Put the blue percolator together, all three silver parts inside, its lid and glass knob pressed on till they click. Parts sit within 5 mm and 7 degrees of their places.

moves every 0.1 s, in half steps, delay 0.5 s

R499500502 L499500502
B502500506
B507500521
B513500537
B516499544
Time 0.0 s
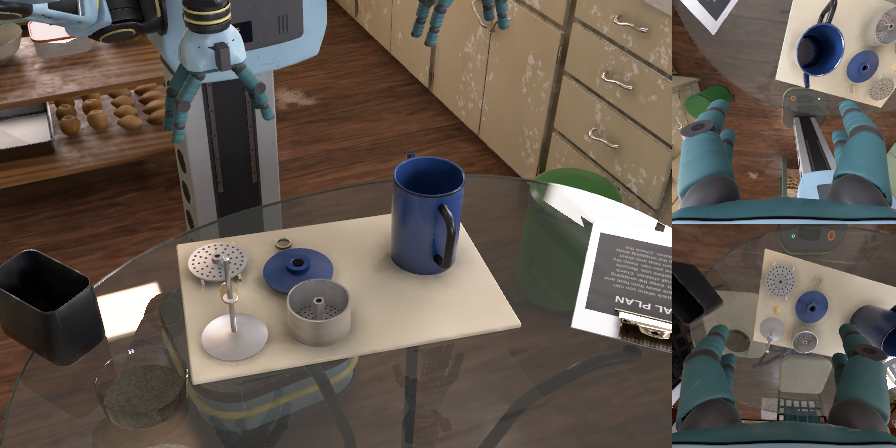C537 R460631491500600500589500546111t519434631i519566631m481566631r481434631e387589508 L548617535500600500411500454112t519566631i519434631m481434631r481566631e561576609

B514499538
B508500522
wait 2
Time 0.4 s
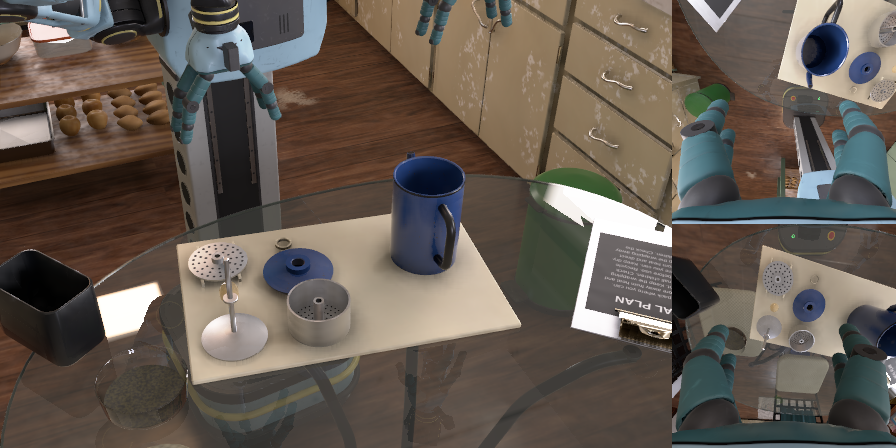C537 R467630489500600500586500551111t519434631i519566631m481566631r481434631e394589503 L552616538500600500414500449112t519566631i519434631m481434631r481566631e562576612

R494496504
hold
hold
hold
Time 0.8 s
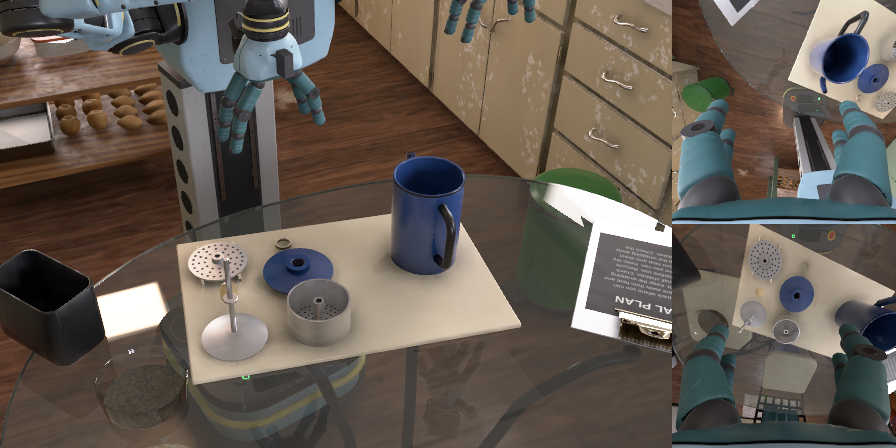C537 R479631487500600500582500557111t519434631i519566631m481566631r481434631e403589496 L560617542500600500418500443112t519566631i519434631m481434631r481566631e564576618

hold
L496496505
hold
hold
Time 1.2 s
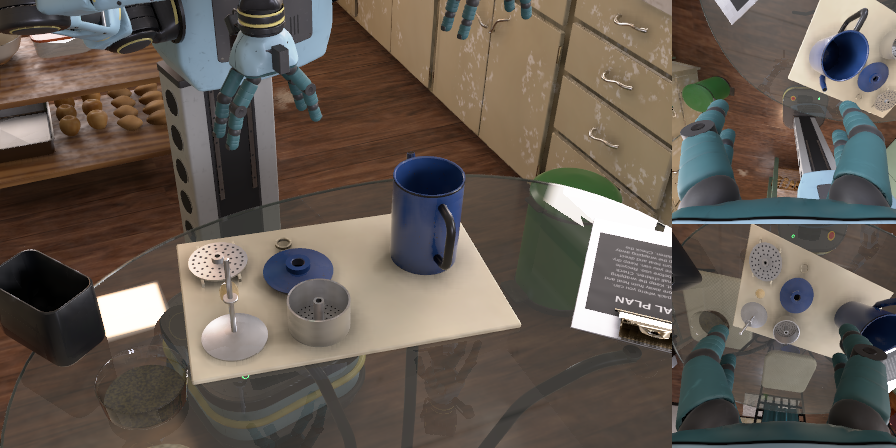C537 R478631487500600500582500557111t519434631i519566631m481566631r481434631e403589496 L559617542500600500418500443112t519566631i519434631m481434631r481566631e564576617

hold
R489520482492492493500t500509500i500491500m500491500r500509500 L503500510
R480540461484484484500t500512500i500488500m500488500r500512500 L507500522
R468560440478478478500t500511500i500489500m500489500r500511500 L514498539
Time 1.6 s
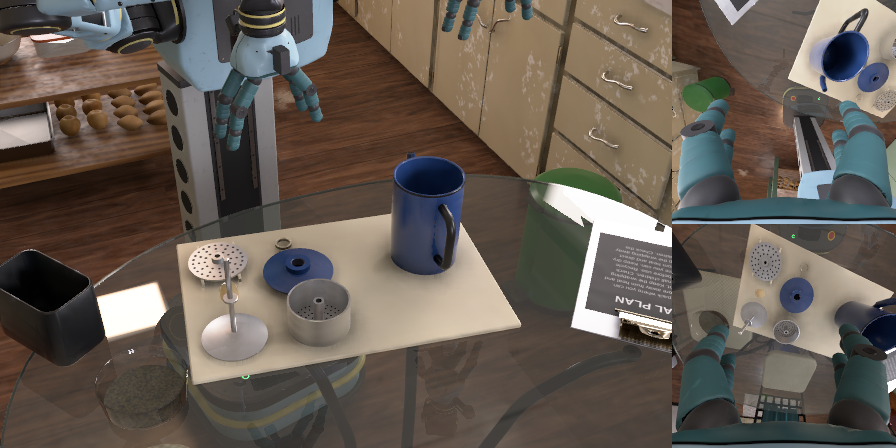C537 R478630487500600500582500557111t519434631i519566631m481566631r481434631e403589496 L559616542500600500418500443112t519566631i519434631m481434631r481566631e564576617

R463570430475474474500t500511499i500490499m500490499r500510499 L520498553
R462576427473472474500t500511500i500489500m500489500r500511500 L526498566
R462580427471472473500t500511500i500489500m500489500r500511500 L529500574
R464580428472472471500t500512500i500488500m500488500r500512500 L531500574e525542557
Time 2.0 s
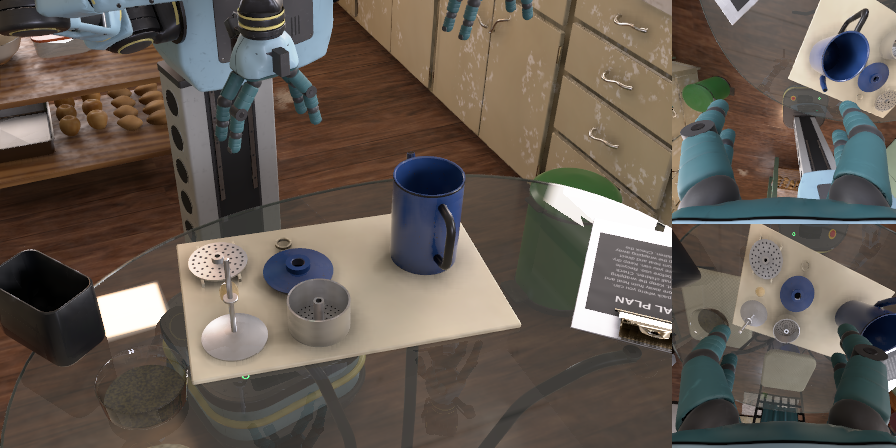C537 R477632486502600498581500558107t519439632i519562632m481562632r481438632e402590496 L560617543500600500418500443112t519566631i519434631m481434631r481566631e564576617

R464582428472472471500t500512500i500489500m500489500r500511500 L528500571
R466578433473474474500t500512500i500489500m500489500r500511500 L523500557
R469570443476478479500t500512500i500488500m500488500r500512500 L517500542
R478548460484486486500t500512500i500488500m500488500r500512500 L509500524
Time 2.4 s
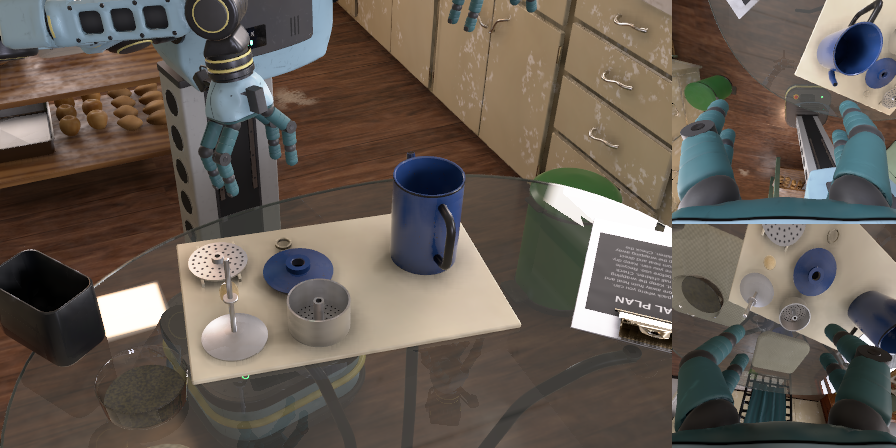C537 R472645472519597485570497571076t519455631i519547631m481547631r481453631e387601496 L564616552500600500418500443112t519566631i519434631m481434631r481566631e567580627

Rt500511500i500488500m500488500r500512500 L504498514
Rt500506500i500489500m500489500r500511500
Rt500503500i500494500m500494500r500506500
Rt500503499i500496499m500496499r500504499 L499500502
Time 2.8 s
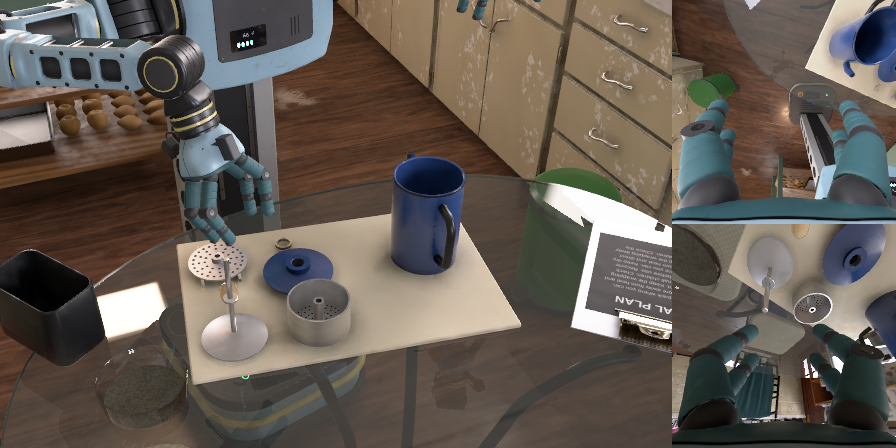C537 R467658461536590476558499581049t519469631i519535631m481535631r481466631e375612500 L568617562500600500418500443112t519566631i519434631m481434631r481566631e570587635

Rt500501500
hold
Ri500499500m500499500r500501500
L499498504
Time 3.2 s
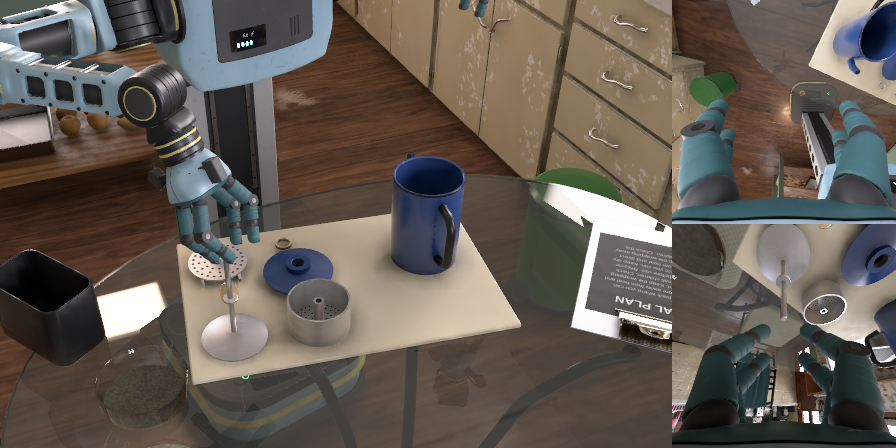C537 R465661458540588474555500583028t519479631i519523632m481523632r481477632e372614502 L569616564500600500418500443112t519566631i519434631m481434631r481566631e570587636

R499498504
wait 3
R497518501t500505500i500496500m500496500r500505500
R498536499
R497546501t500506500i500495500m500495500
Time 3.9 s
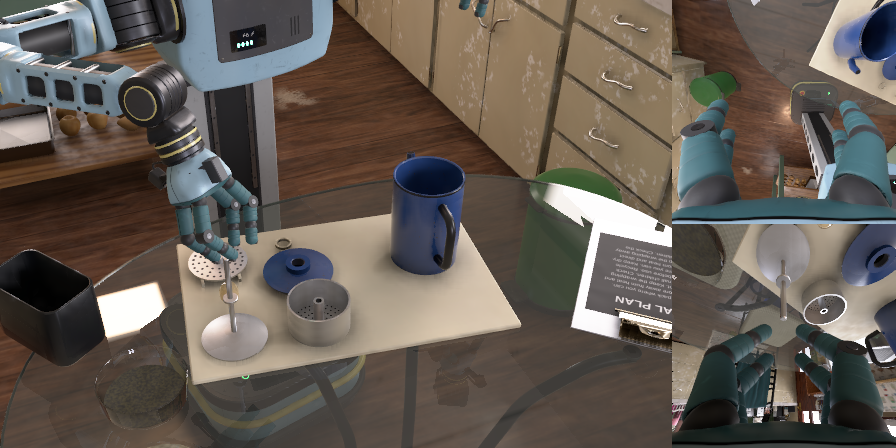C537 R465661458540588474556500583024t519480631i519520631m481520631r481480631e372614502 L569616564500600500418500443112t519566631i519434631m481434631r481566631e570587636

R497542501t500506500i500495500m500495500r500505500
R497528501t500506500i500496500m500496500r500505500
R499514502t500506500i500496500m500496500
Rt500506500i500495500m500495500r500505500
Rt500504500r500505500
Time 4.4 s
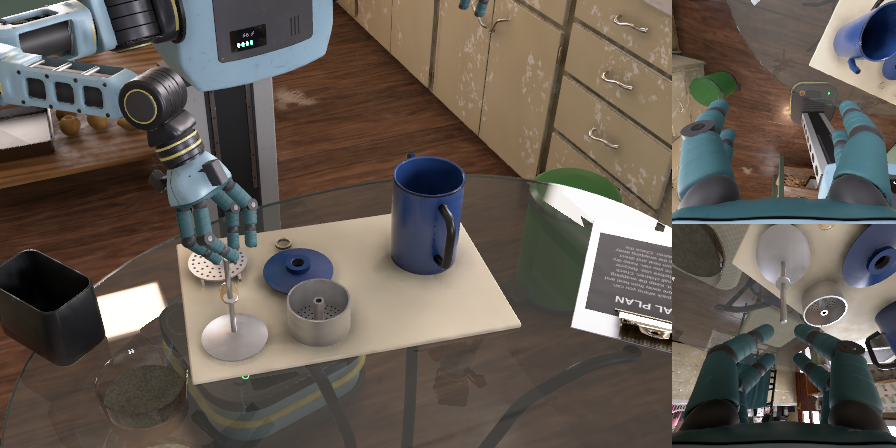C537 R465663458540588474556500583018t519483631i519518631m481518631r481483631e372615502 L569616564500600500418500443112t519566631i519434631m481434631r481566631e570587636

Rt500500499i500501500m500495500
Rm500495500r500505500
Rt500500499r500504500
Rt500504499i500495499m500498499r500502499
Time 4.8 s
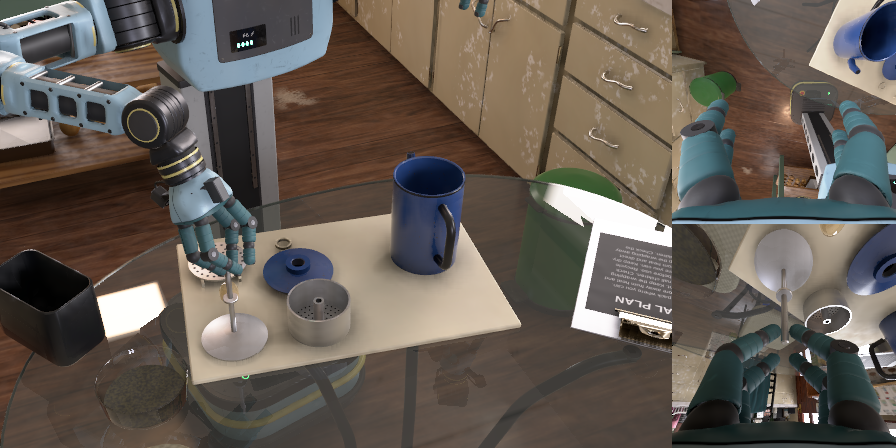C537 R465669458540588474556500583006t519491632i519513631m481512631r481488631e372616501 L569616564500600500418500443112t519566631i519434631m481434631r481566631e570587636

Rt500506498i500492497m500496497r500505497
hold
R499486502i500493498m500496498r500504498
R499466502t500504499i500494498
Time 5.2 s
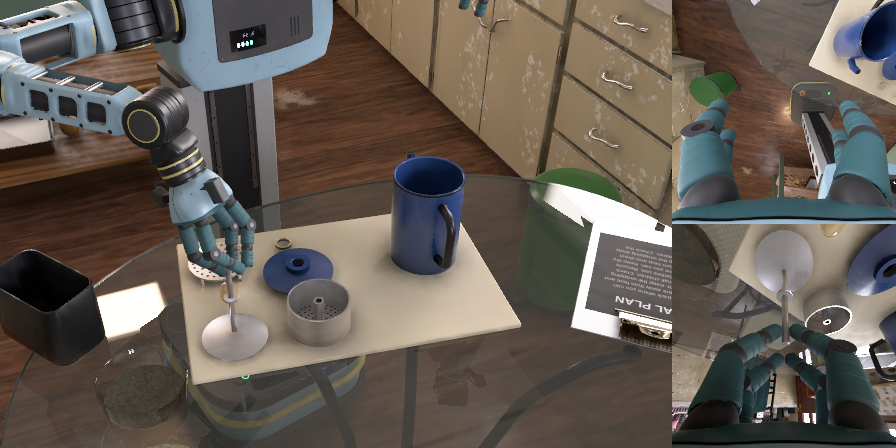C537 R465669458540588474556500583006t519491631i519514631m481507631r481493631e372616501 L569616564500600500418500443112t519566631i519434631m481434631r481566631e570587636

R508436507m500497499r500503499
R522410516t500503499e518468491
R541392529
R558386539r500502499
R573392551
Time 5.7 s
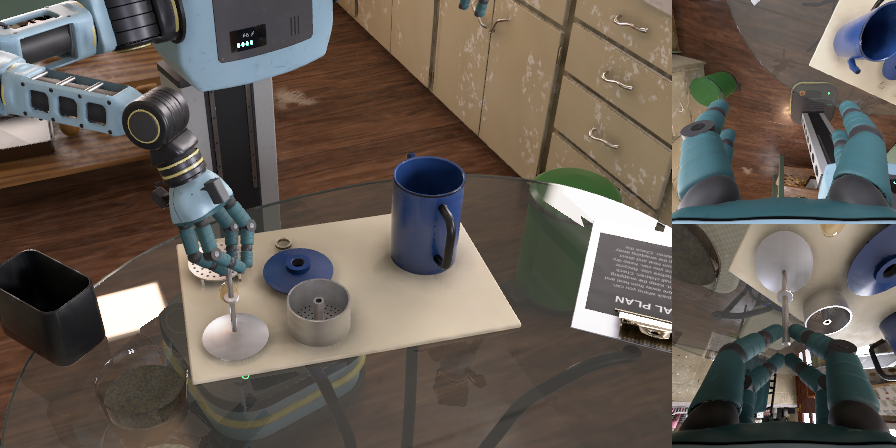C537 R465668458540588474556500583004t519492631i519512631m481507630r481494630e372616502 L569616564500600500418500443112t519566631i519434631m481434631r481566631e570587636

R584400557
R591410561
R598420566e587432482
R603430570
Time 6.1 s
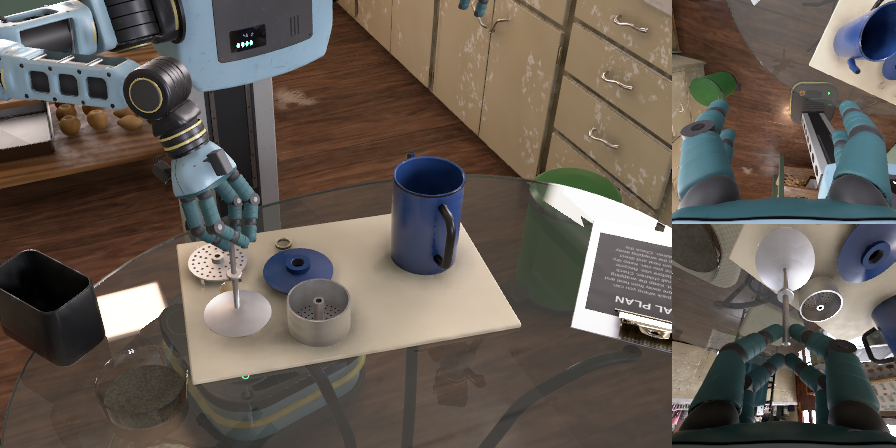C537 R468657460540588473556500583004t519492631i519512631m481507630r481494630e374612501 L569616564500600500418500443112t519566631i519434631m481434631r481566631e570587636

R607440571
R610448574
R613458576
R615468578
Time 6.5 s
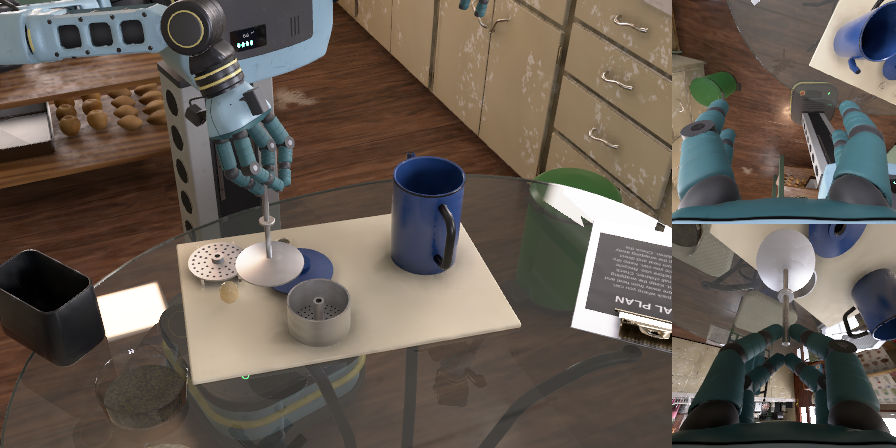C537 R483638469539588473556500583004t519492631i519512631m481507630r481494630e388600496 L569616564500600500418500443112t519566631i519434631m481434631r481566631e570587636

R617478579e618458520
R615486578
R612494575
R602498567
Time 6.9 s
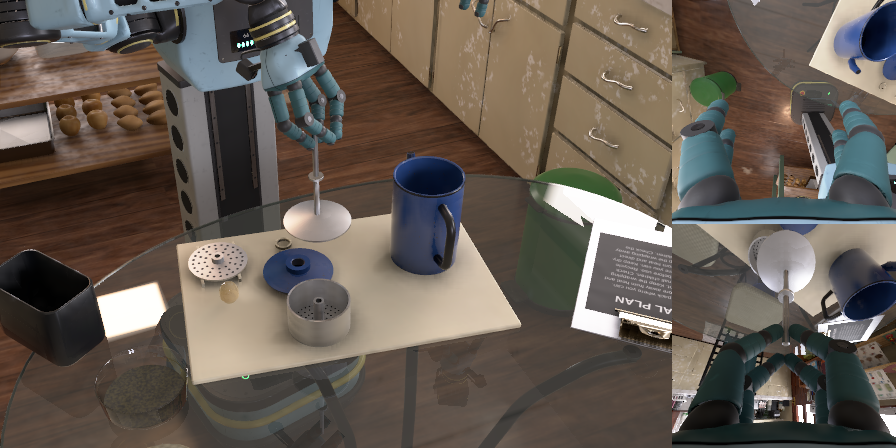C537 R500629481539588474556500583004t519492631i519512631m481507630r481494630e406590495 L569616564500600500418500443112t519566631i519434631m481434631r481566631e570587636

R584504557
R558504539
hold
R508500507
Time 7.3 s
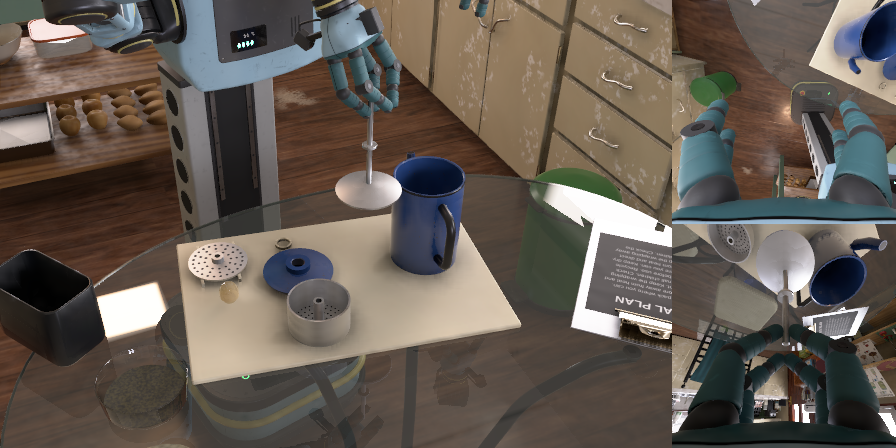C537 R517625492539588474556500583004t519492631i519512631m481507630r481494630e420585497 L569616564500600500418500443112t519566631i519434631m481434631r481566631e570587636

hold
hold
hold
hold
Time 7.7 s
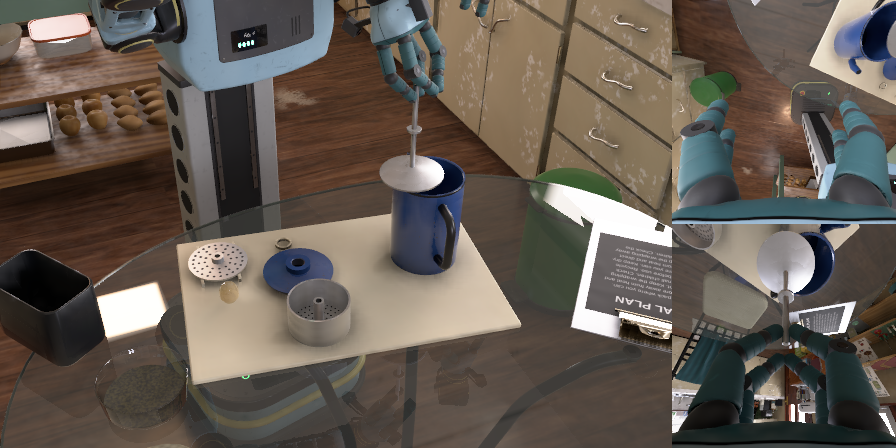C537 R533626502539588474556500583004t519492631i519512631m481507630r481494630e436583502 L569617564500600500418500443112t519566631i519434631m481434631r481566631e570587636

hold
hold
R494498498
hold
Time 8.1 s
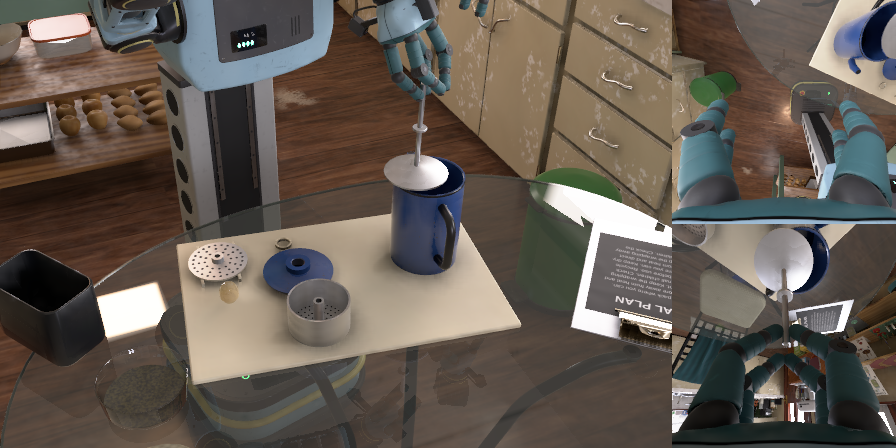C537 R534626503540588474556500583004t519492631i519512631m481507630r481494630e437583503 L569616564500600500418500443112t519566631i519434631m481434631r481566631e570587636

hold
hold
hold
R502502505
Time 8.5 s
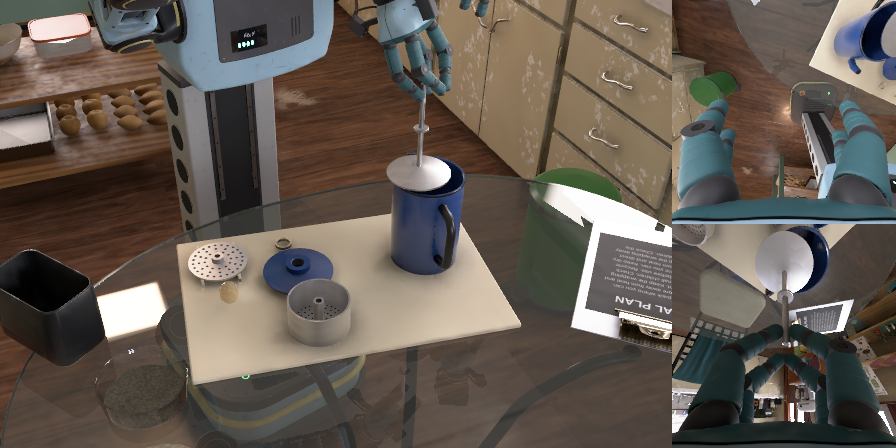C537 R534626503540588474556500583004t519492631i519512631m481507630r481494630e437583503 L569617564500600500418500443112t519566631i519434631m481434631r481566631e570587636

R509504510
R516506514
R517508517
R517508517
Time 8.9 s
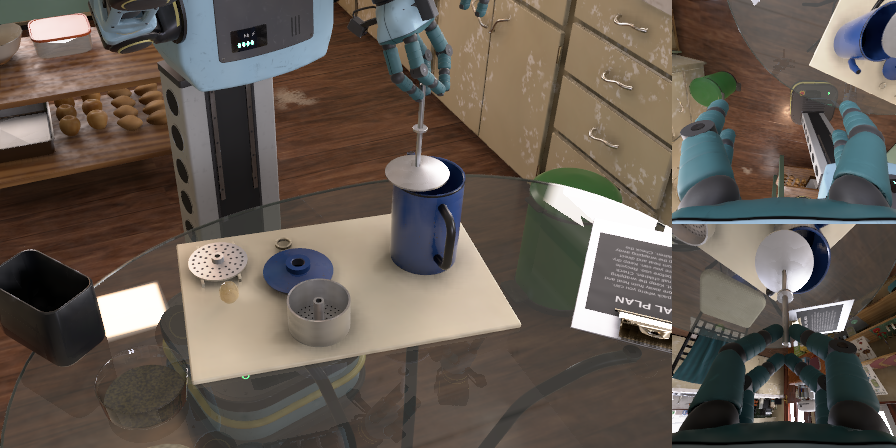C537 R534626503540588474556500583004t519492631i519512631m481507630r481494630e437583503 L569617564500600500418500443112t519566631i519434631m481434631r481566631e570587636

R516510516
R511512512
R504514506
R499516502
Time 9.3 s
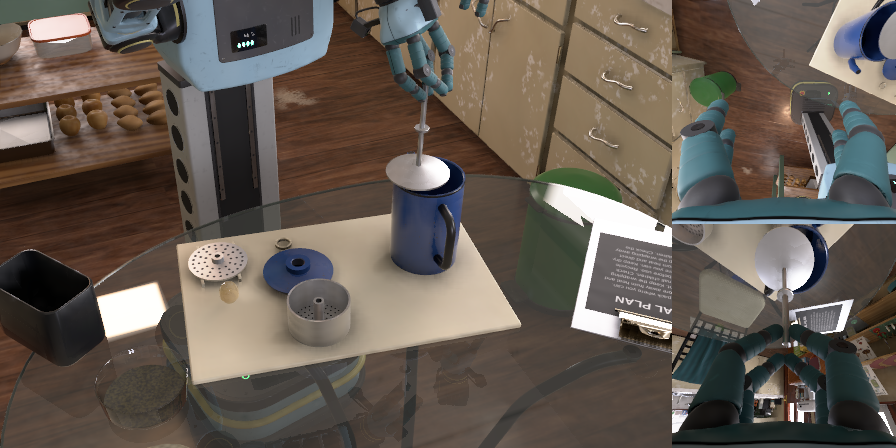C537 R536626504540588474556500583004t519492631i519512631m481507630r481494630e440583504 L569617564500600500418500443112t519566631i519434631m481434631r481566631e570587636

R496520501
R496532501
R496550501
R497574501
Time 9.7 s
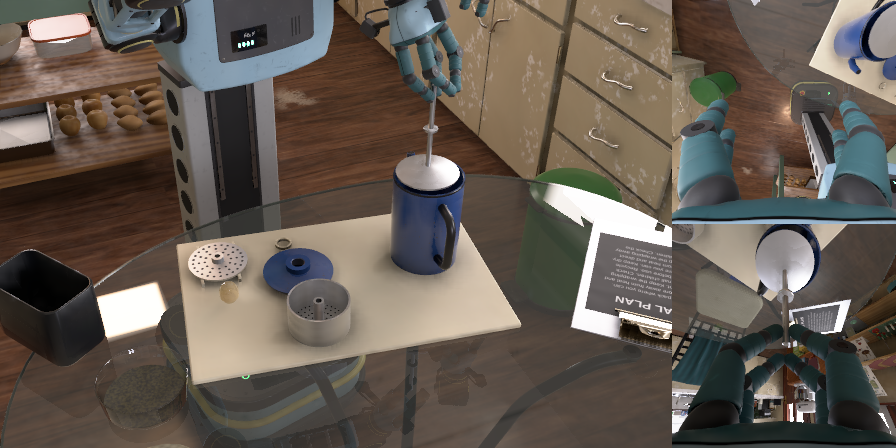C537 R539628506540588474556500583004t519492631i519512631m481507630r481494630e442584505 L569617564500600500418500443112t519566631i519434631m481434631r481566631e570587636

R496596501
R496612499
R496620499e515536486
R496616501
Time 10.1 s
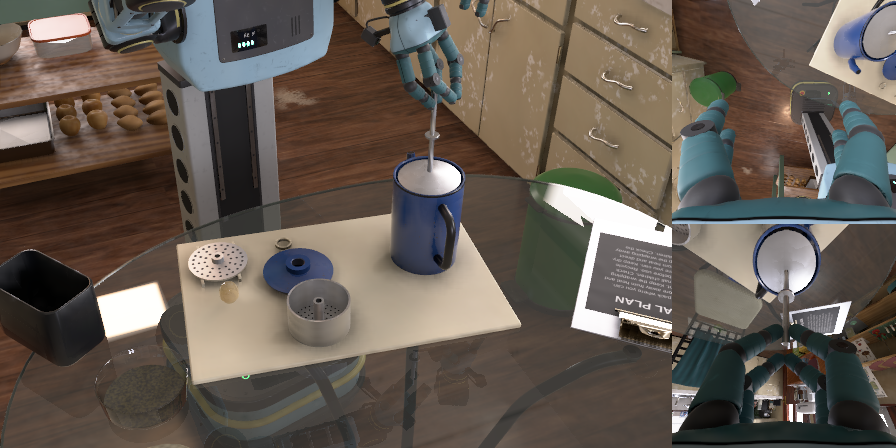C537 R539633506540588473556500583004t519492631i519512631m481507630r481494630e442585504 L569617564500600500418500443112t519566631i519434631m481434631r481566631e570587636

R495606502
R495586502
R495564502
R497536501
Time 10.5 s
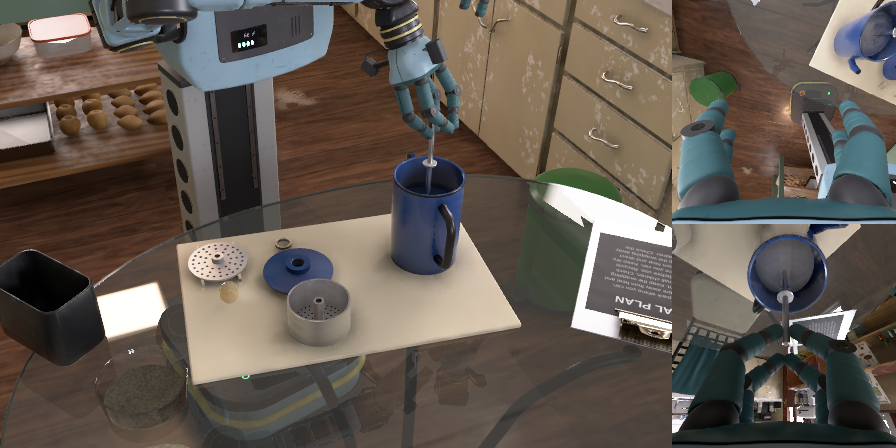C537 R539646506540588473556500583004t519492631i519512631m481507630r481494630e443589502 L569617564500600500418500443112t519566631i519434631m481434631r481566631e570587636

hold
hold
hold
hold
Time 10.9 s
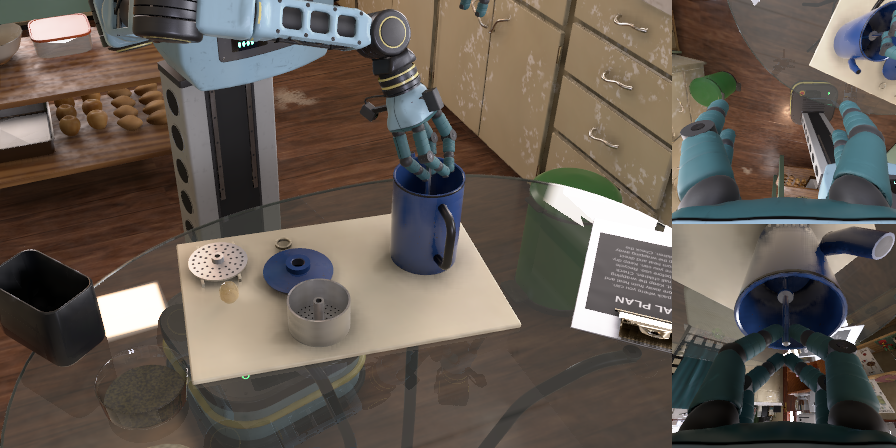C537 R539665506540588473556500583004t519492631i519512631m481507630r481494630e446596500 L569617564500600500418500443112t519566631i519434631m481434631r481566631e570587636

Ri500496499m500498499r500502499
Rt500501500i500499500m500499500r500501500
Rt500499500i500501500m500501500r500499500
Rt500496500i500503500m500503500r500497500
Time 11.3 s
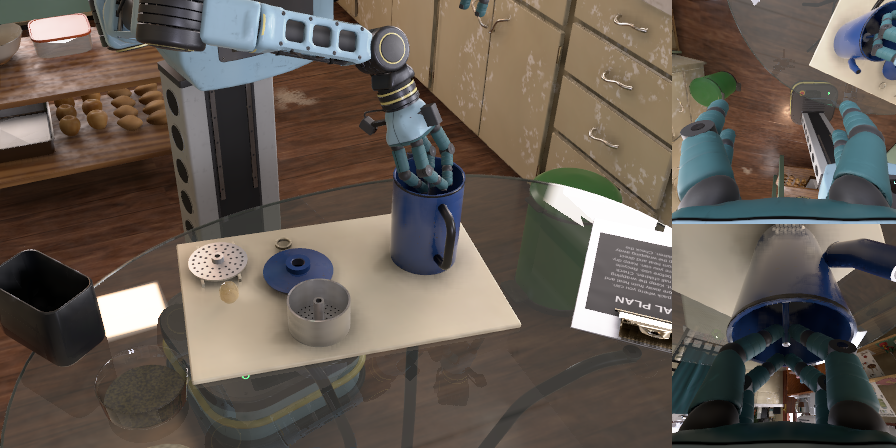C537 R539669506540588474556500583004t519492631i519512631m481507630r481494630e447597500 L569617564500600500418500443112t519566631i519434631m481434631r481566631e570587636

Rt500495500i500505500m500505500r500495500
Rr500495500
Rt500496500i500501500m500504500r500495500
Ri500498499
R496486501t500491499i500505499m500510500r500490500
R497464501t500492500
R491450495
R480448485
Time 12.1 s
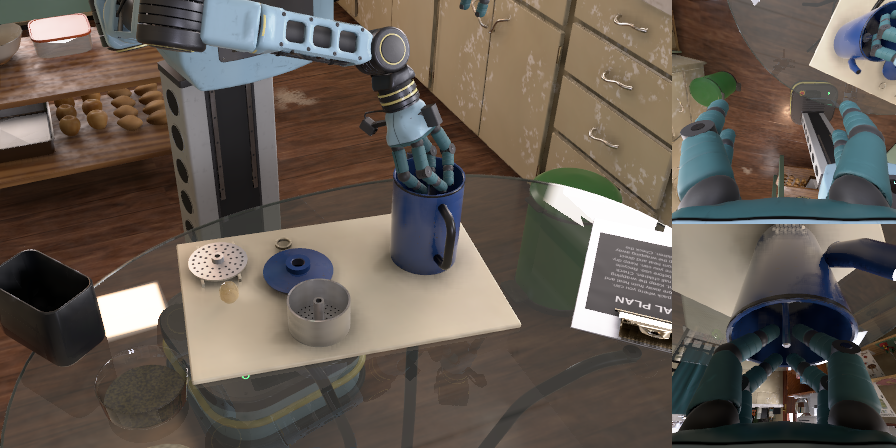C537 R539669506540588474556500583013t519487631i519517632m481512631r481489631e447597500 L569617564500600500418500443112t519566631i519434631m481434631r481566631e570587636

R466458471
R452466456
R436478442
R421484428e416496475
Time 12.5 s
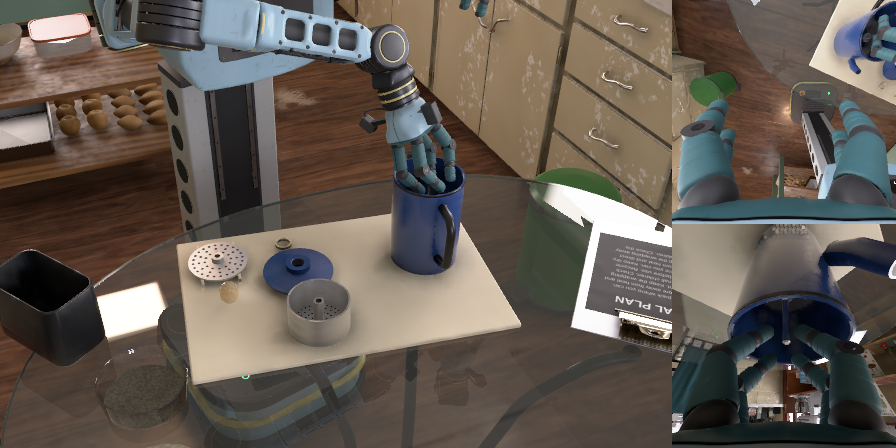C537 R539667506540588474556500583023t519480631i519519631m481518631r481482631e446596500 L569617564500600500418500443112t519566631i519434631m481434631r481566631e570587636

R410494418e405502473
R404504411e400510476
R402518411e402520478
R404532411
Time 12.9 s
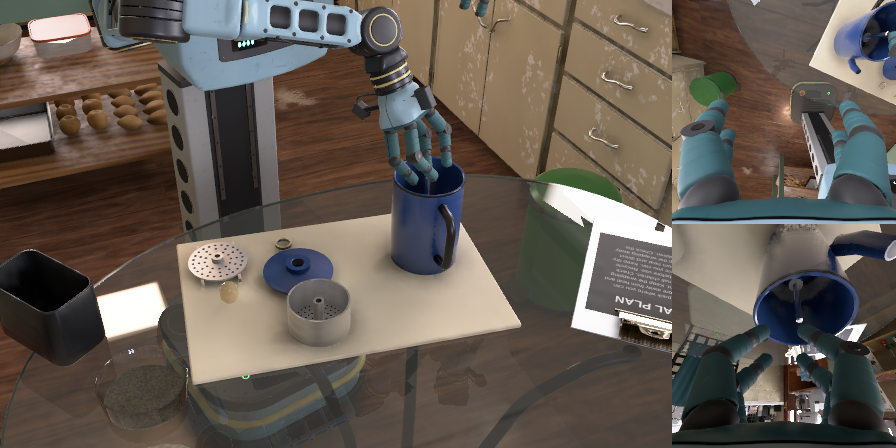C537 R535659502540588474555500583028t519478631i519522631m481522631r481479631e440594498 L569617564500600500418500443112t519566631i519434631m481434631r481566631e570587636

R407546415
R412560419
R419574427
R431590438
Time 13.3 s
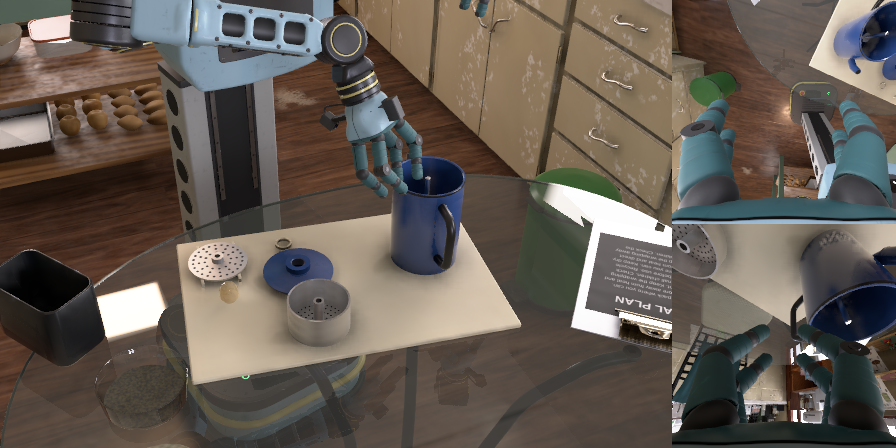C537 R522658490540588474555500583028t519478631i519522631m481522631r481478631e425594493 L569616564500600500418500443112t519566631i519434631m481434631r481566631e570587636

R447596452e473540493
R464594469
R480574485497500501500
R491544497
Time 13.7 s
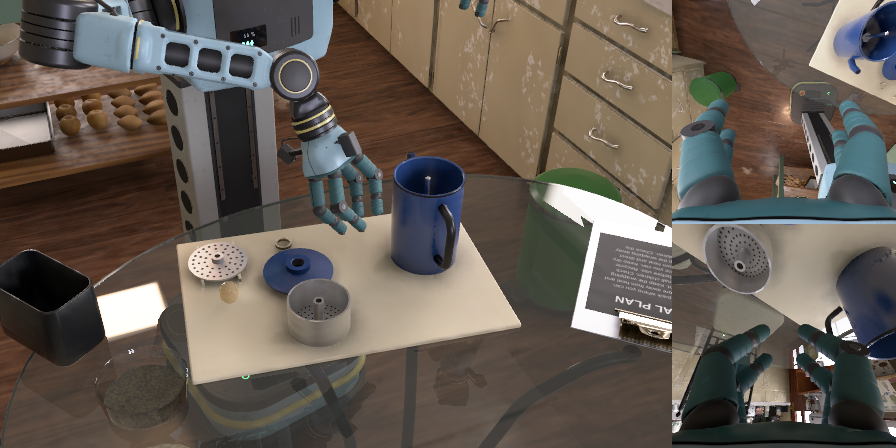C537 R505666473540588474555499583028t519478631i519522631m481522631r481478631e407601490 L569616564500600500418500443112t519566631i519434631m481434631r481566631e570587636

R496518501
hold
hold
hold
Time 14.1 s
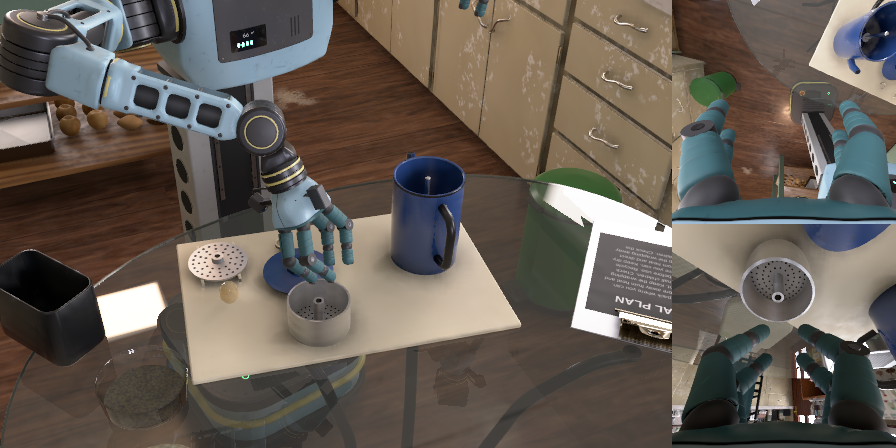C537 R497681465540588474555499583028t519478631i519522631m481522631r481478631e403608489 L569616564500600500418500443112t519566631i519434631m481434631r481566631e570587636

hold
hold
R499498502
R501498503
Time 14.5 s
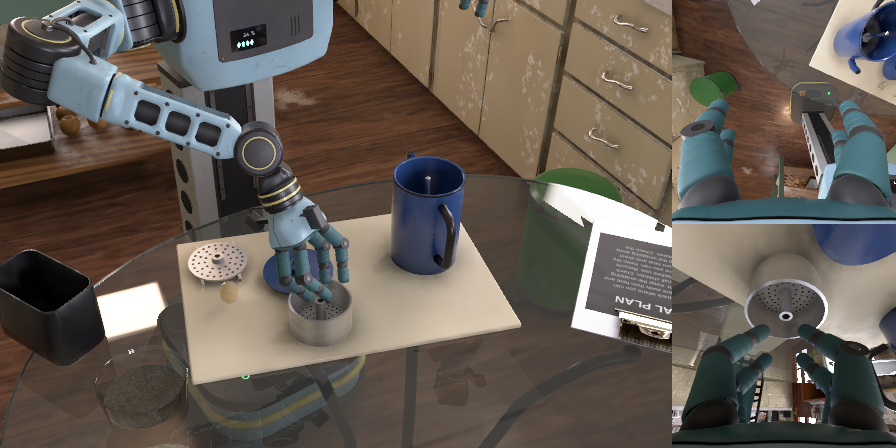C537 R496685465540588473555500583028t519478631i519522631m481522631r481478631e404608489 L569616564500600500418500443112t519566631i519434631m481434631r481566631e570587636

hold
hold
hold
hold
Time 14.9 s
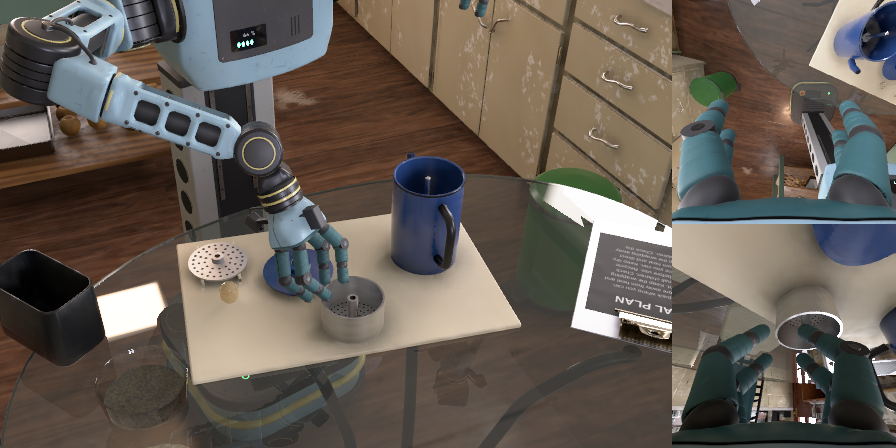C537 R496685465540588473555500583028t519478631i519522631m481522631r481478631e404608489 L569616564500600500418500443112t519566631i519434631m481434631r481566631e570587636

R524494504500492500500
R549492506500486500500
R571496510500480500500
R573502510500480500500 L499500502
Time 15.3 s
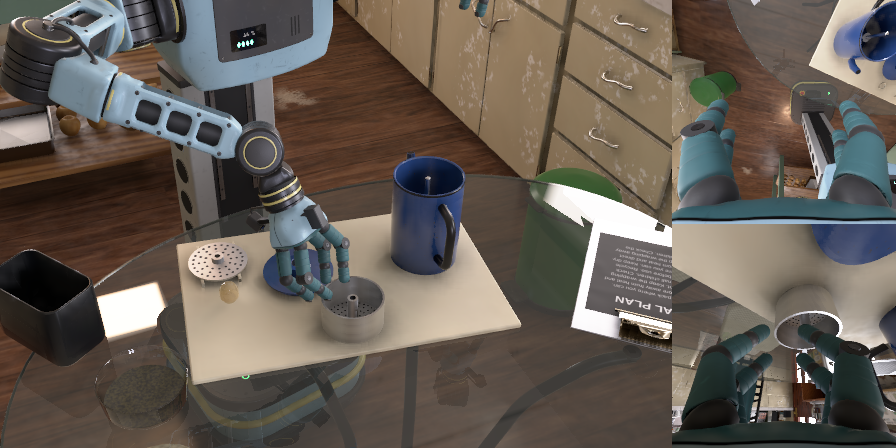C537 R497685465540588473555501583028t519478631i519522631m481522631r481478631e404608489 L569616564500600500418500443112t519566631i519434631m481434631r481566631e570587636

R552504510
hold
hold
hold
hold
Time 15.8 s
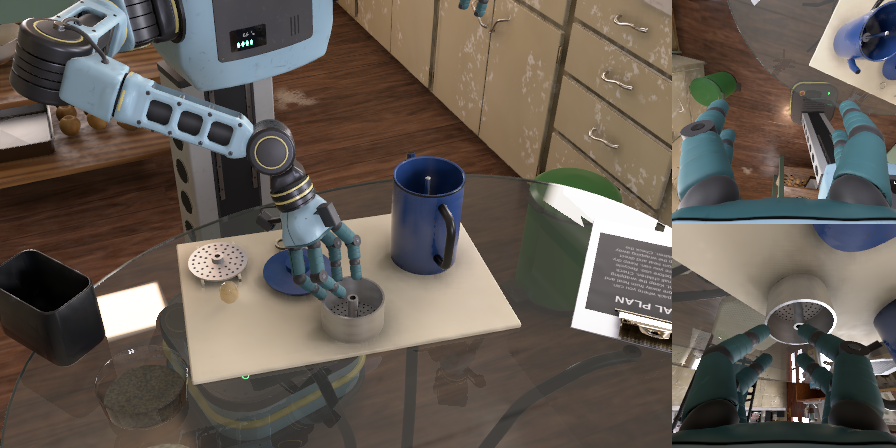C537 R503684466541588476550501586028t519478631i519522631m481522631r481478631e409609488 L569616564500600500418500443112t519566631i519434631m481434631r481566631e570587636

hold
R500516500t500505500i500496500m500496500r500504500
R500532500501500498500e509510499
R498540499t500505500
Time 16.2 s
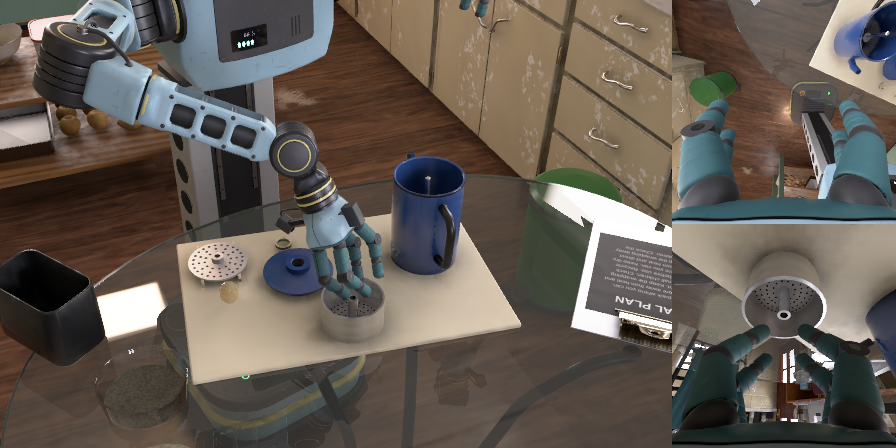C537 R509685467542588478545501589028t519478631i519522631m481522631r481478631e415609488 L569617564500600500418500443112t519566631i519434631m481434631r481566631e570587636

R497536501t500505500i500496501m500496501r500504501
R497522501t500505500i500496501m500496501r500504501
Rt500505500i500496500m500496500r500505500
Rt500501500i500494500m500495500r500506500
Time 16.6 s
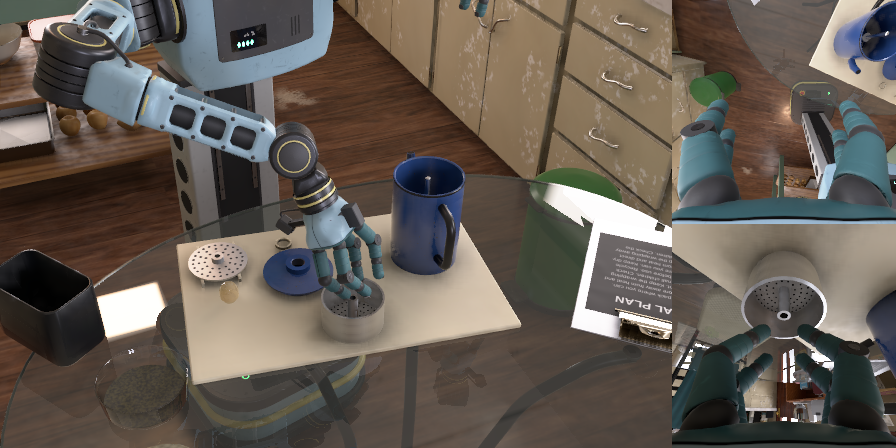C537 R510687467543588478545500589022t519481631i519520631m481520631r481481631e415610488 L569617564500600500418500443112t519566631i519434631m481434631r481566631e570587636

Ri500499500m500494500r500506500
Rr500506500
Rm500495500r500506500
Rm500494500r500506500
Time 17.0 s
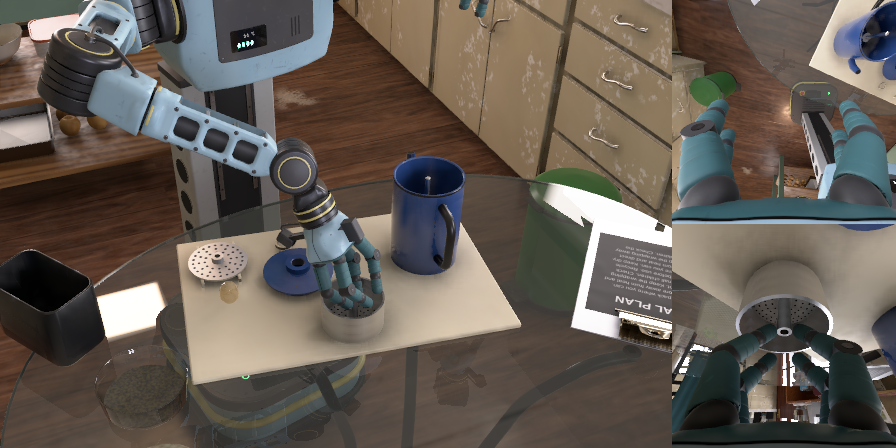C537 R510692467543588478545500589014t519486631i519516631m481516631r481484632e416612487 L569617564500600500418500443112t519566631i519434631m481434631r481566631e570587636

Rm500494500
R499500502t500503499i500494498m500497498r500503498
Rt500505498i500492497m500495497r500505497
R499488502m500497497
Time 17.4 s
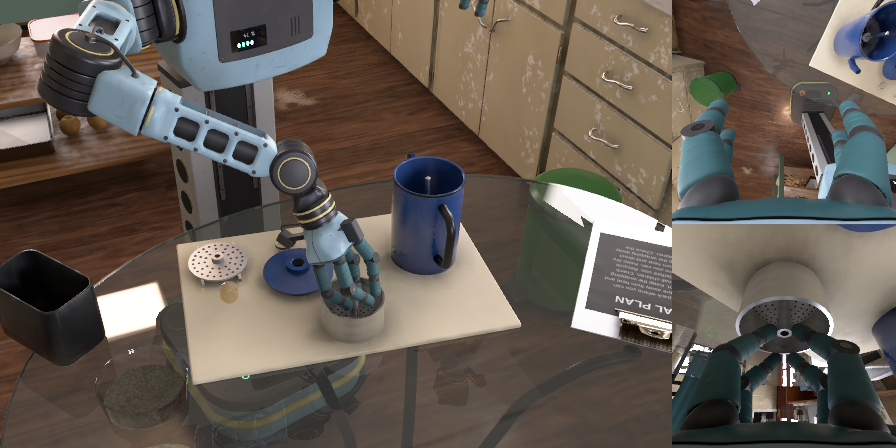C537 R510692467543588478545500589014t519486632i519516632m481510631r481492631e416612487 L569617564500600500418500443112t519566631i519434631m481434631r481566631e570587636

R497466501m500496498
R499434502t500505499i500494498
R502402505
R506378513e488450511
R514366522e495444513
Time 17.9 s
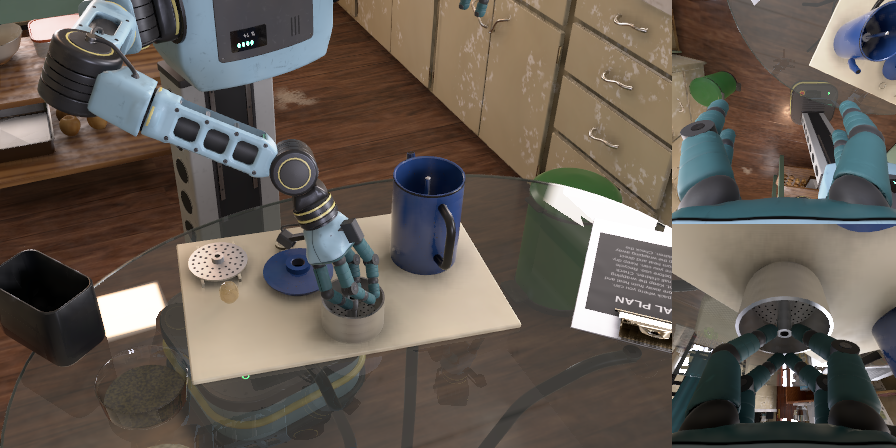C537 R510692467543588478545500589012t519486631i519515631m481507631r481494631e417612487 L569617564500600500418500443112t519566631i519434631m481434631r481566631e570587636

R522364533e503442516
R532370547i500492498m500495498r500505498e519444517
R546382563
R557398579
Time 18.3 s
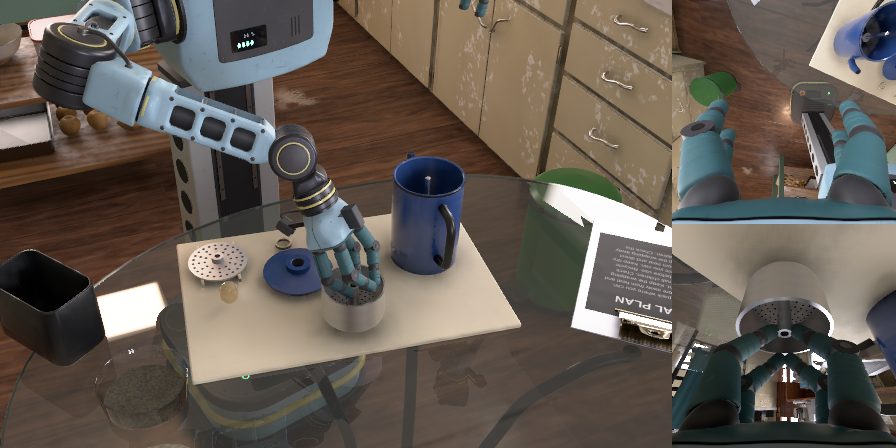C537 R510684467543588478545500589011t519487631i519515631m481507631r481495631e414609488 L569617564500600500418500443112t519566631i519434631m481434631r481566631e570587636

R569422594
R576446603
R580472610
R582492611
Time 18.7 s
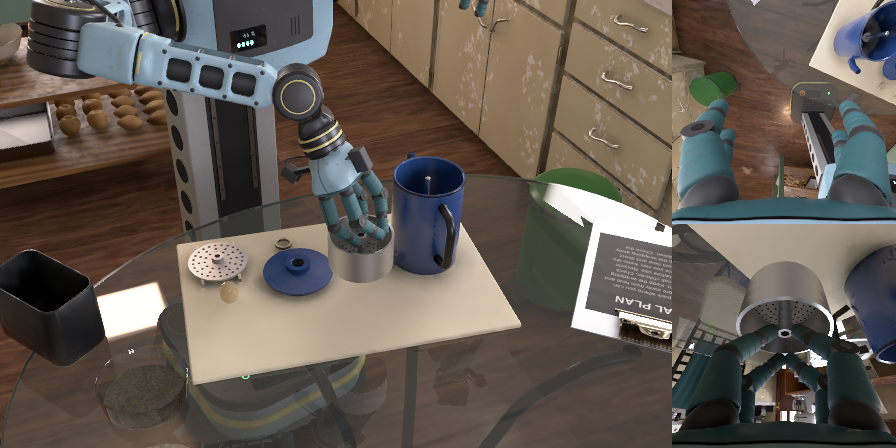C537 R514660473543587478545500589011t519487631i519515632m481507631r481495631e415597491 L569617564500600500418500443112t519566631i519434631m481434631r481566631e570587636

R574510604
R562520589501498498500e578494531
R543520566
R523512538
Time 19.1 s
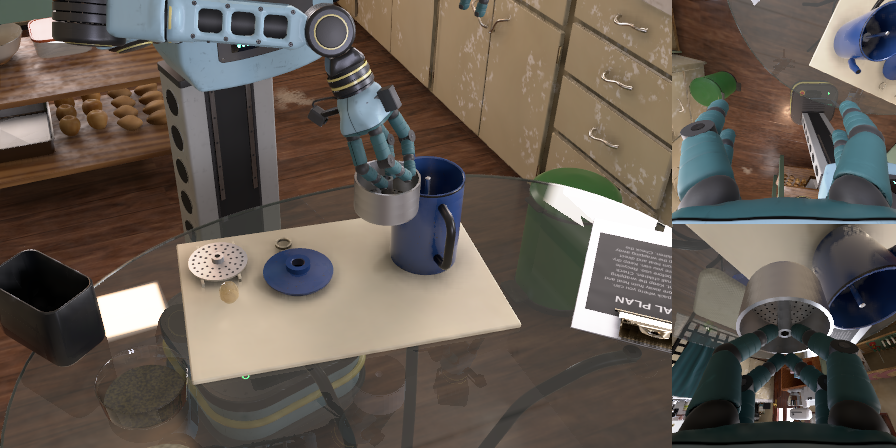C537 R523648485543588478545500589011t519487631i519515632m481507631r481495631e424592494 L569617564500600500418500443112t519566631i519434631m481434631r481566631e570587636

hold
hold
hold
hold
